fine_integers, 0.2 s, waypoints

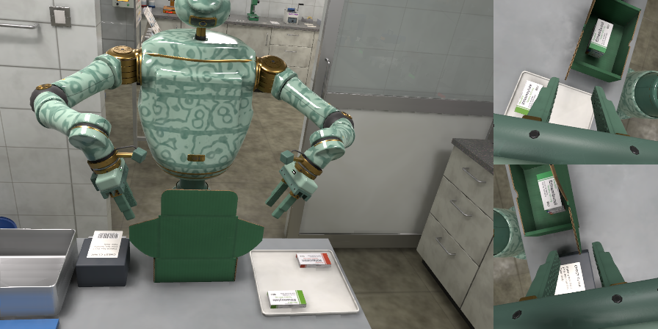R 562 -179 236, 0 38 -93, 100 0 0, 44. L 554 178 235, 5 -54 -84, -99 -12 1, 44. Base. Camera 1438 -88 822, -87 18 -46, 15 98 10
56193,-17918,23621,-20136,-20052,-3968,4357,55376,17773,23472,20149,-17864,5838,4421,0,0,0

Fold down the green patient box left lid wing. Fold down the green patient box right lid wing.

56655,-17422,23316,-20118,-20027,-4018,4357,56889,17320,22112,18963,-18910,5926,4421,16,-17,1
